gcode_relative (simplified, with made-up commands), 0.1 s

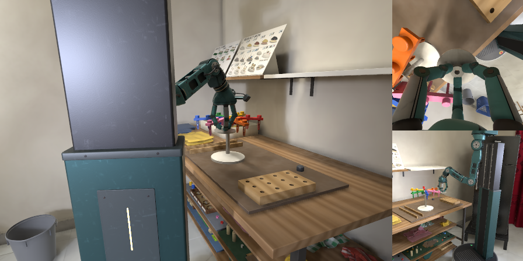R 310 -264 214, 2 0 -100, -51 86 -1, 20, tips 0 -20 151, 16 9 151, -15 9 150. Base. Camera -591 -144 401, 98 0 -21, -1 -100 -3

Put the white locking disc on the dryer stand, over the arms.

G91 G1 X14.0 Y-0.6 Z19.3 A0.2 B-0.4 C0.4 S5.6
M100 (thumb) 0.0 1.0 0.0
M100 (middle) 0.0 -1.0 0.0
